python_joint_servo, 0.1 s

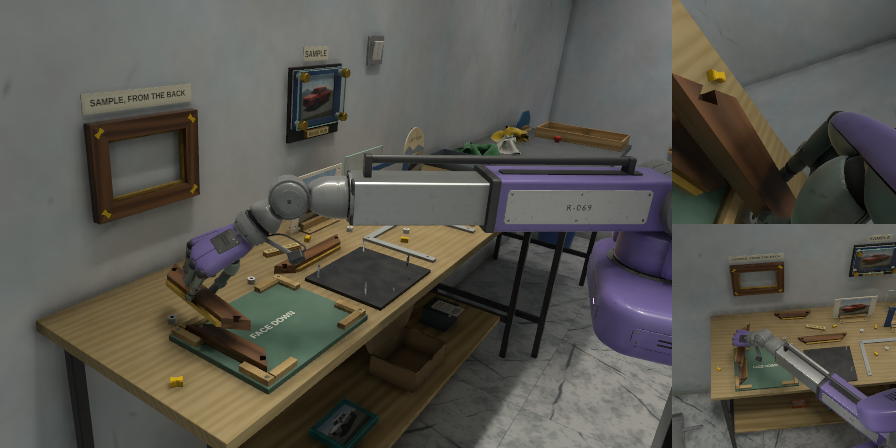R joints -26 89 209 8 -41 -51, 800 372 92, 45 -17 -88, 44 90 5, 12, tips 15 24 122, 15 69 123, 7 34 80, -8 30 72, -17 31 64. Torso joints 587. Base. Camera 309 1113 578, 30 -88 -37, -94 -35 6
arm.servo_j([-0.449, 1.546, 0.209, 0.138, -0.712, -0.886])
arm.gripper.move(0.012)
arm.move_thumb(0.015, 0.024, 0.122)
arm.move_index(0.015, 0.069, 0.123)
arm.move_middle(0.007, 0.034, 0.080)
arm.move_ring(-0.008, 0.030, 0.072)
arm.move_little(-0.017, 0.031, 0.064)
torso.move(0.587)
base.move(0.000, 0.000, 0.000)

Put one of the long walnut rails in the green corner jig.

arm.servo_j([-0.497, 1.547, 0.187, -0.133, -0.718, -0.531])
arm.gripper.move(0.000)
arm.move_thumb(0.016, 0.035, 0.120)
arm.move_index(0.016, 0.061, 0.122)
arm.move_middle(0.007, 0.033, 0.076)
arm.move_ring(-0.008, 0.029, 0.068)
arm.move_little(-0.016, 0.031, 0.061)
